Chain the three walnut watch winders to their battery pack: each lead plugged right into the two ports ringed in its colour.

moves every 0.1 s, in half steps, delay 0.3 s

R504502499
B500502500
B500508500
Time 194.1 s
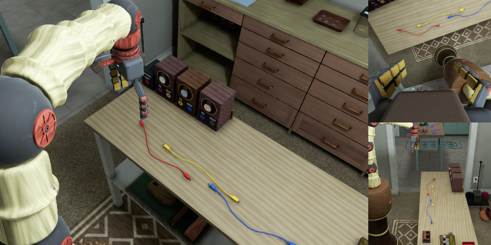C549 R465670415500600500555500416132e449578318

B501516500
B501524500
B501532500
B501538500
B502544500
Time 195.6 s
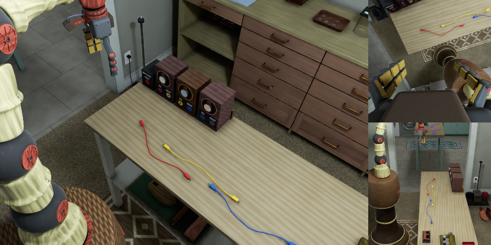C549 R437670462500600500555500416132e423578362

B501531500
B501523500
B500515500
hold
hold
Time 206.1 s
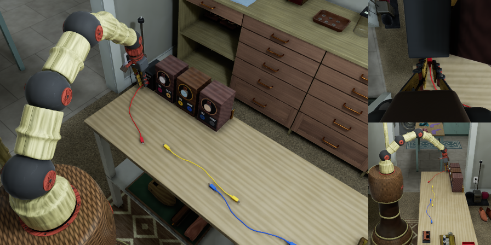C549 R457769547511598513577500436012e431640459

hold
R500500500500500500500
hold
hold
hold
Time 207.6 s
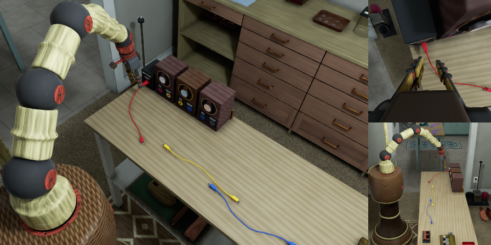C549 R451761538514598511558500418037e426629454

R509504450498540501500
R511506448498540501500
R512508450498540501500
R512508450500540500500
R511508448499542498500
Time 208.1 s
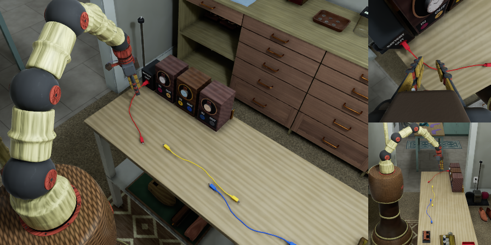C549 R451760525517598505525500403037e425624449

R511508448499540498500
R512508450498540501500
R512508450498540501500
R512506450500540500500
R511508448500540500500
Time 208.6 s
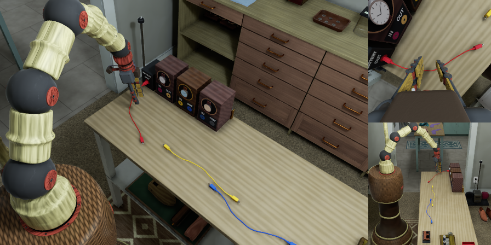C549 R453762512518598498489500401037e426621445

R511508448500540500500
R512508450498540501500
R512508450498540501500
R511508448498542501500
R511508448500540500500
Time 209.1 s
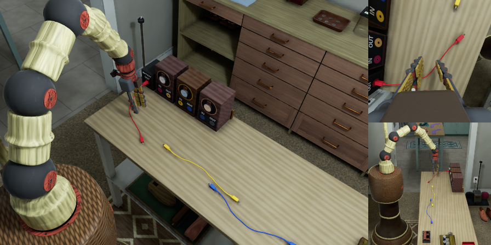C549 R456763499516598493454501411037e428618441

R511506451500540500500
R509508450500540500500
R511508451500540500500
R512508450498540501500
R512508450498540501500
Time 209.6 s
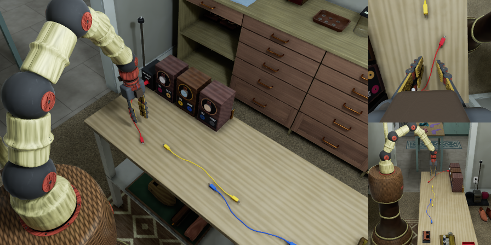C549 R458765486512599488425500433037e431616437

R512508453500538500500
R510506462499530498500
R506506474499522498500
R504504486498512501500
hold
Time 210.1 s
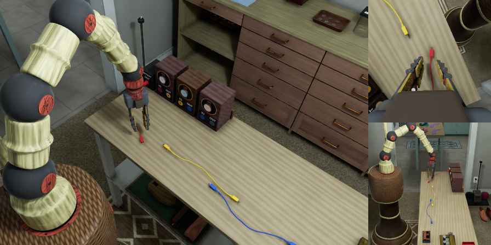C549 R460766473507599485407500463037e435614432

R503502500500500500500
hold
hold
R503516497500500500494
R502530496500502500500
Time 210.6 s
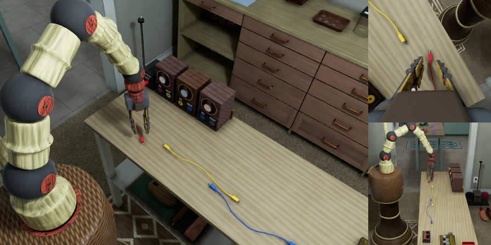C549 R461766471505599484405500470037e436614431

R502542496
R503544497500502500500
R503540497
R503532500501500502468
R503522500
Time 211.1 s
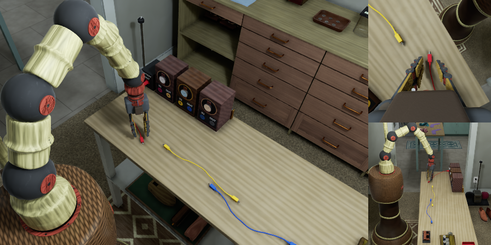C549 R460772470505598484404500471034e437616433

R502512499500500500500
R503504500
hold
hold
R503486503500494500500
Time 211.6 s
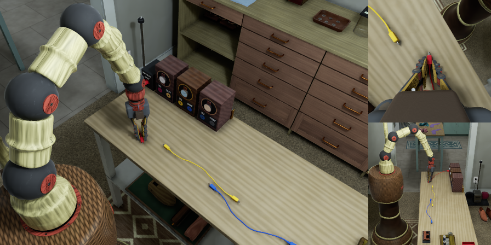C549 R460778470505598483404500471013e438621436

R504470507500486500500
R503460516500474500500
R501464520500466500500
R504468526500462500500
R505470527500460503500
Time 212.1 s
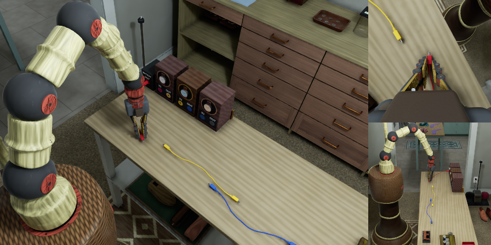C549 R461774471507598484406501465013e437619435

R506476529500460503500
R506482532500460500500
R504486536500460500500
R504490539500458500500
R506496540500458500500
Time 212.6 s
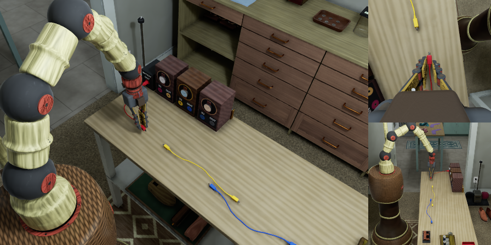C549 R461765478511599487424500435013e434614433

R506500540501460502500
R505502543501460502500
R507502544501460502500
R505504543500460500500
R507502544502460499500
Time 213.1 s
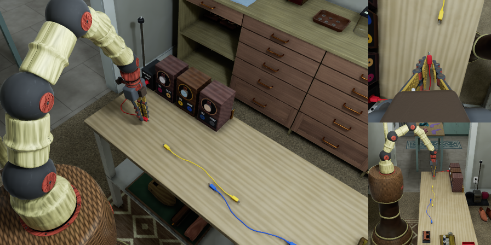C549 R461763488515599492452500412012e432614435

R507502544500460500500
R505504543501460502500
R505504546501460502500
R505504543501460502500
R507502544500460500500
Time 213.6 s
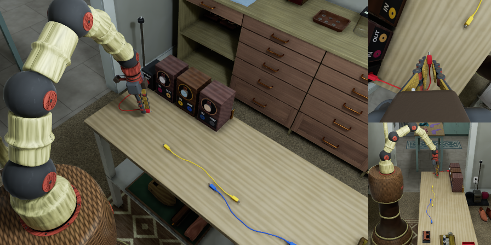C549 R462763499517599497486500401012e431617439

R507502544500460500500
R505504543500458500500
R508506543503458500500
R510508542501460502500
R511508541501460502500
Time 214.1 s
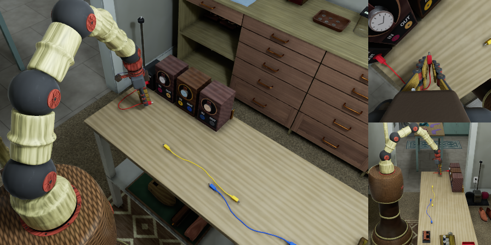C549 R463764511516599503522499403012e432620443

R514510538500460500500
R517514535502460499500
R522518531500460500500
R526520530501462502500
R526518527501470502500
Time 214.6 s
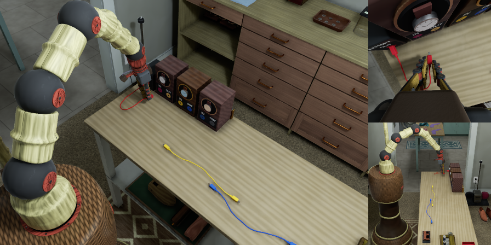C549 R465765521514599509556500417012e434625446

R524512524501480502500
R516506515500490500500
hold
hold
R503502500502500499500
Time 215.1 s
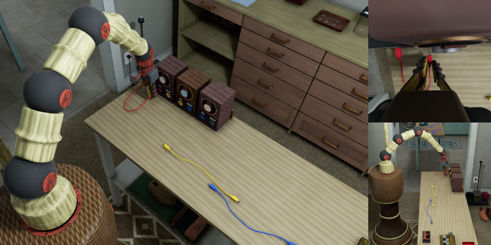C549 R470769528510599513576501434012e438631450

hold
hold
R508500509
R513500518500498500500
R517500523
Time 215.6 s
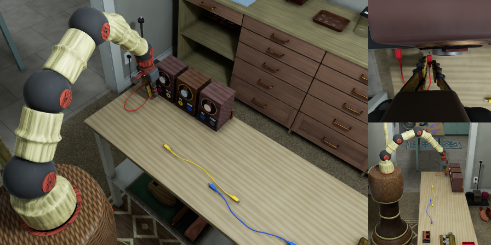C549 R471769528511599513576500435012e438631450

R517500520502498499500
R518500518504500499500
R522496526506500498500
R526494530507500496500
R528492536509500495500
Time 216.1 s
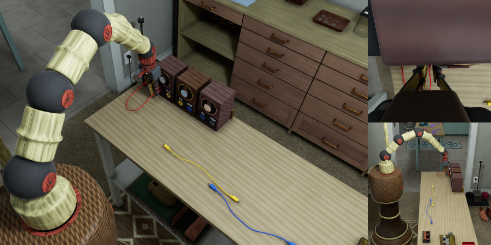C549 R473769532511599512577500436012e439633452

R528492536510500494500
R527492535510500494510
R516496518506498498500
R507500505503498500500
R504502502
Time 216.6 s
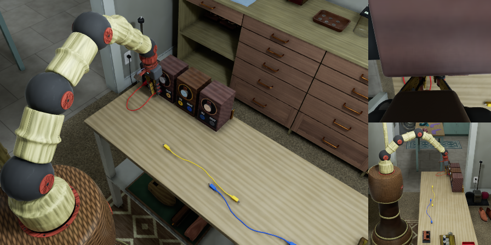C549 R474769533511599512576500435012e441636453

hold
hold
Re489478502
hold
hold
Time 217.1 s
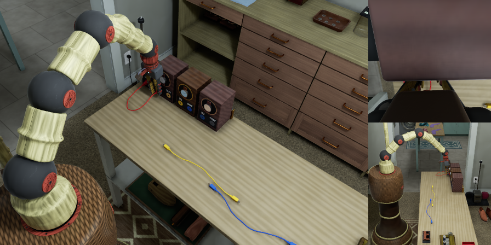C549 R474769533510599513577501436023e441635452

hold
hold
hold
R492486488500498500514
R482470473500492500500
R473458460500480500500
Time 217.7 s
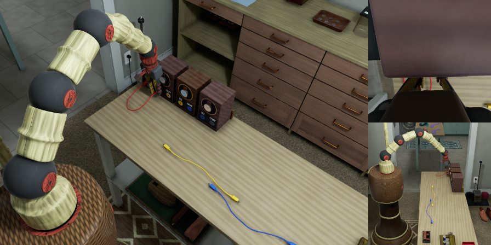C549 R474769533511598514577500436023e440634453

R471462448498468501500
R484476442498460501500
R502490438498460501500
R519502433498460501500
R525508431498460501500
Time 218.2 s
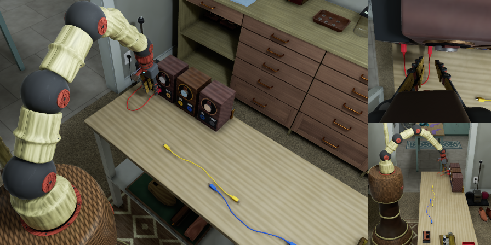C549 R469761526509598515584500447037e437624446

R530510427498460501500
R531510429500460500500
R531512429500460500500
R531512429500458500500
R531512429498458501500
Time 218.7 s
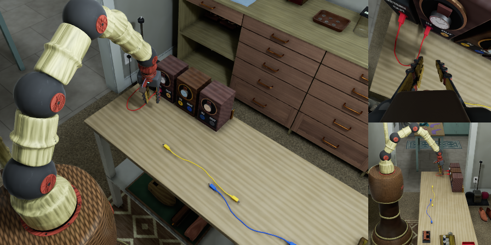C549 R472760509503598517598500480037e442616437

R530510427498460501500
R530512427499460498500
R531512429499460498500
R531512429500460500500
R531510429498460501500
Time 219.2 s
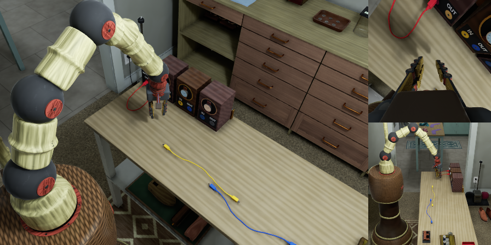C549 R479763490497598517599501516037e449614427

R530510427498458501500
R531512429499458498500
R529512430499460498500
R529510433500462500500
R524510445498470501500
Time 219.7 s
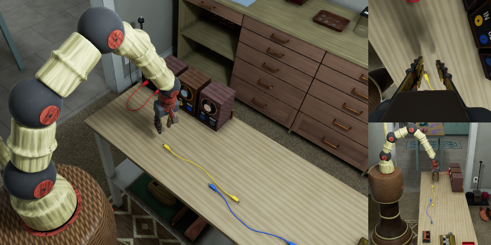C549 R486765471491598515587500550037e455613419

R520508462500480500500
R510506481499488498500
hold
hold
hold
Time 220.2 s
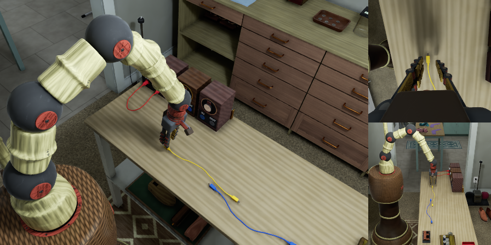C549 R492766456487598512569500573037e461614412

hold
hold
R500516500498504501494
R499530498498506501500
R499542498500508500500
R500546500
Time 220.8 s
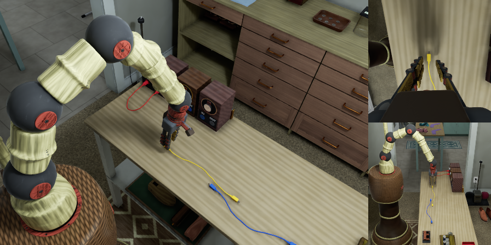C549 R492767455488599512567500574037e461614412

R502542499
R502534499500502500468
R503522500
hold
R505506503
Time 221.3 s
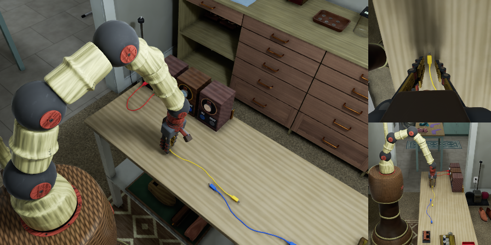C549 R492776455488599512570500571031e464619415

hold
hold
R507486505500504500500
R512464511500510500500
R521444524500522500500
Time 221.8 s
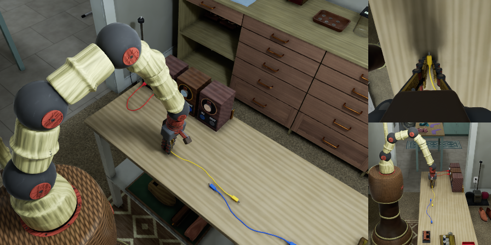C549 R492778455488599512571500571013e465621416

R529442533500532500500
R539452545500538500500
R546470553501540502500
R548486562501540502500
R543498566500538500500
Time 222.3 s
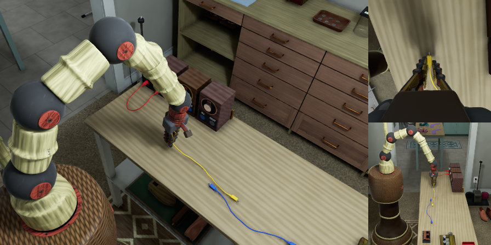C549 R496767460491599514582500557012e461614414

R523502567500538500500
R502502564500540500500
R481502561502540499500
R470502563502540499500
R458504562500540500500
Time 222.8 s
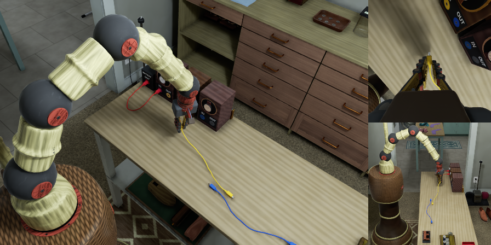C549 R505763475495599516596501529012e463617419

R453504562500540500500
R446504560500540500500
R443504560500540500500
R440504559501540502500
R442504558501538502500
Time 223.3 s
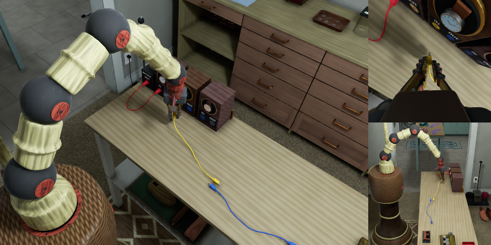C549 R496764490501599516600500493012e456618428

R447506558501538502500
R459510559500540500500
R481520558500540500500
R507526554501538502500
R525526547501528502500
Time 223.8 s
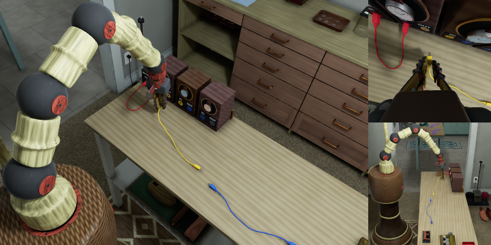C549 R480764506507599515591500460012e445620437

R530520535501518502500
R521510521
hold
hold
hold
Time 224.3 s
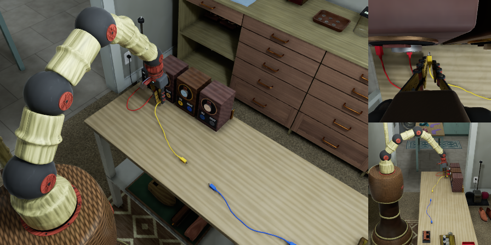C549 R481769519510599512577500436012e445629446

hold
R509504508
R514502517
R518500521502500499500
R518500521503500497500
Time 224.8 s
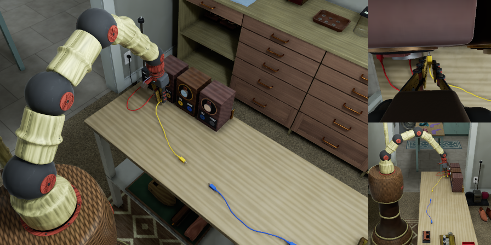C549 R481769520510599512576500435012e445630446

R517500520
R522496526506500498500
R527496532507500496500
R531494536510500494500
R531494536
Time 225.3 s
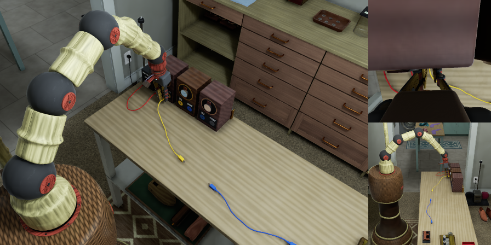C549 R484769523511599512576500435012e446632448

R529494533508500493510
R517498517505500496500
R507502505502500499500
R507504502
R504504499
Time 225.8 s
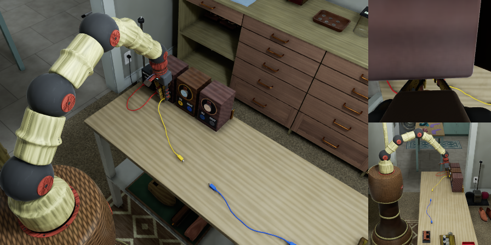C549 R485769524510599512576500435012e447634449

hold
hold
hold
hold
R492488491500504500514
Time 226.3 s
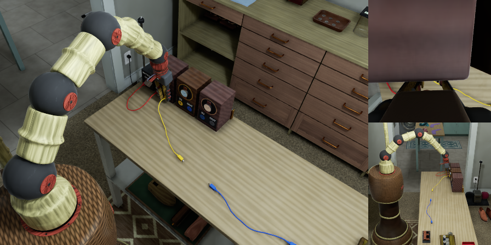C549 R485769524511599513576500435022e447633448

R482472479500508500500
R473460465500520500500
R472464455500532500500
R481476450500538500500
R495486449498538501500
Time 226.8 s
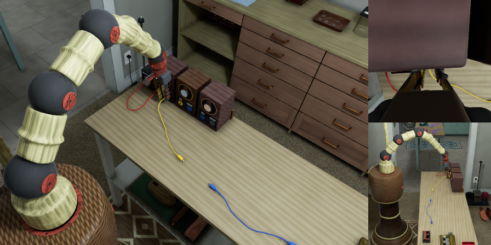C549 R483766523511599512574500433023e445629446

R510496447498538501500
R518504445498538501500
R523508441500538500500
R524508442500540500500
R523508441498538501500
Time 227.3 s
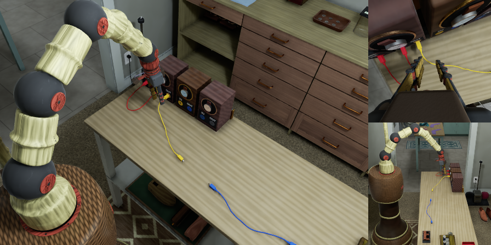C549 R479760510515599509550500413036e441620439

R524508439498538501500
R524510439500538500500
R524512439499538498500
R526508441499538498500
R526508441498538501500
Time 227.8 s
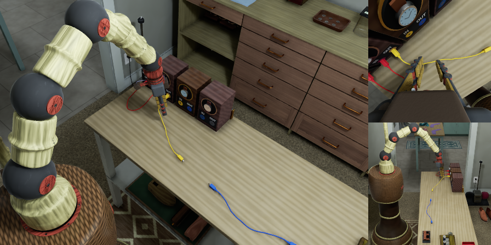C549 R484761495516599504518501402036e443617434

R526510441498540501500
R526510441500540500500
R526510441499538498500
R524508439499538498500
R523508441500538500500
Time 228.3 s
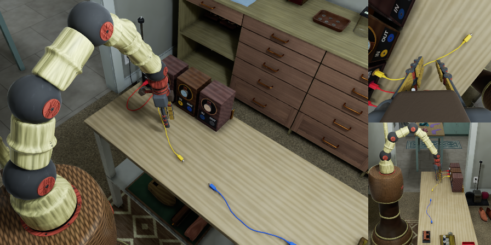C549 R490763479516599498483500401036e447615428

R523510441498538501500
R526510441498538501500
R526510441499538498500
R524508442499538498500
R523508444500536500500
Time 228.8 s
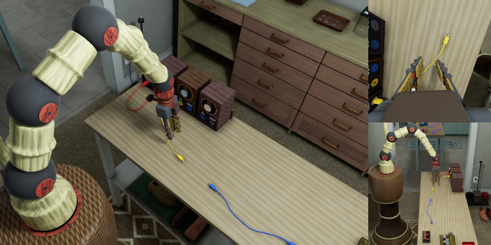C549 R496765462514599492448500415036e452614422

R519508455498528501500
R515506469498520501500
R510504487499510498500
hold
hold
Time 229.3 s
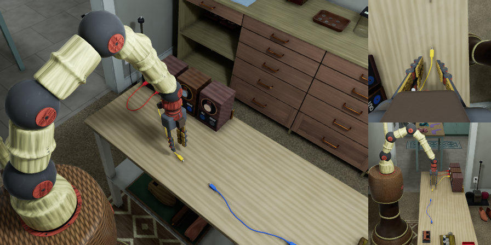C549 R501766449511599488426500433036e456614417

hold
R503516497500500500494
R505530493
R503544492498502501500
R503546495
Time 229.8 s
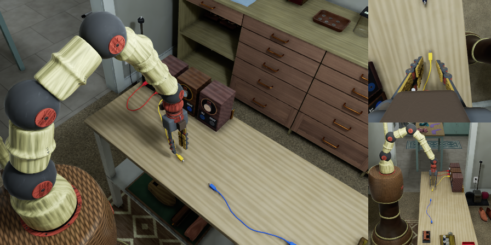C549 R502766448512598487423501436036e456614416

R503544497
R504532499502500499468
R502522499
R502512499
hold
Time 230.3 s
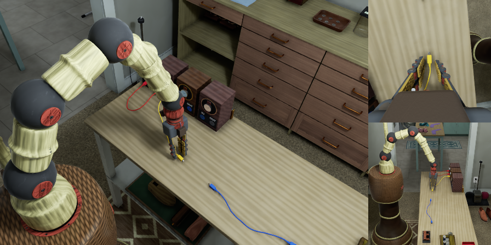C549 R502776446511598486423500437030e460620419

hold
R500488503500494503500
R499470508500488503500
R500456518500478500500
R497458524500468500500
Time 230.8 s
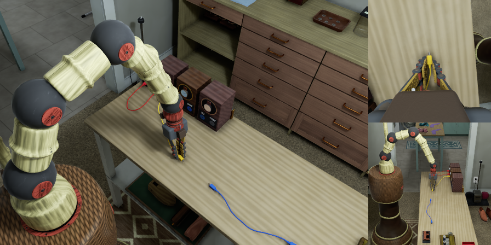C549 R502778446512598487423501437013e460622420

R495462531500462500500
R495468534500462500500
R493478538500462500500
R492484543500462500500
R492492546500462503500
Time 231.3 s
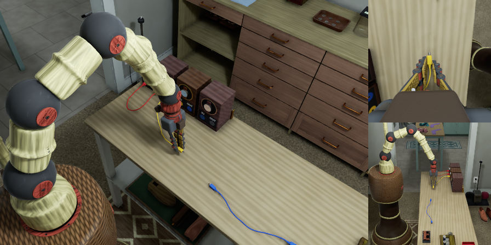C549 R500767452514598490441500419012e454614418

R492496549500462503500
R491500550501462502500
R490502553502462499500
R490504553500462500500
R490504553501462502500
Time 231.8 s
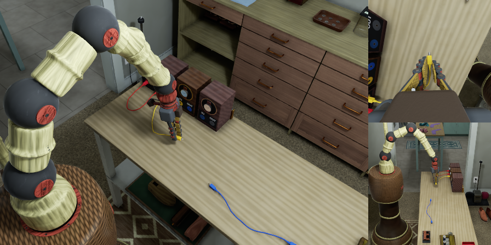C549 R498764462516599494468500405012e451613421

R490504553501462502500
R492504552501462502500
R490502553500462500500
R490502553500462500500
R490504553501462502500
